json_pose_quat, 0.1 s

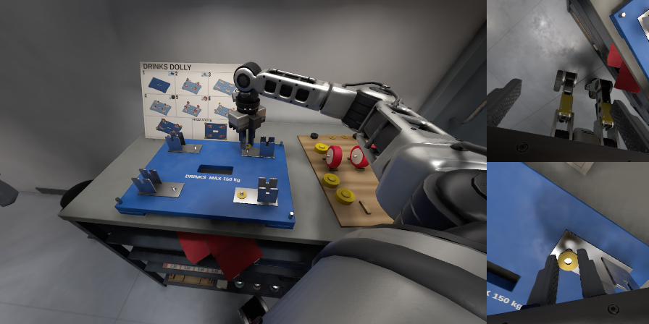R 480 -314 933, 0 0 -100, 9 -100 0, 24. L 359 179 1108, 0 0 -100, 0 -100 0, 110. Base. Head -34 42. Camera 109 -47 1259, 62 -42 -67, -56 -83 0
{"right": {"position": [0.480, -0.314, 0.933], "rotation": [0.000, 0.999, 0.046, -0.001], "gripper": 0.024}, "left": {"position": [0.359, 0.179, 1.108], "rotation": [0.000, 1.000, 0.000, 0.000], "gripper": 0.110}, "base": [0.000, 0.000, 0.000], "head": [-0.593, 0.731]}

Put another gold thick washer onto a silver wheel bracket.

{"right": {"position": [0.482, -0.313, 0.930], "gripper": 0.000}}
